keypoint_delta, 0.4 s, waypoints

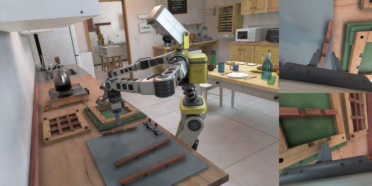R -311 492 1383, -37 81 -45, -73 -55 -39, 0. L -160 467 964, 0 100 0, -20 0 98, 34. Base. Camera 544, -3 32 95, 100 10 0

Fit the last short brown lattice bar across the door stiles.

R499525500510506505509508505 L497546501499499499500499499 B500500500
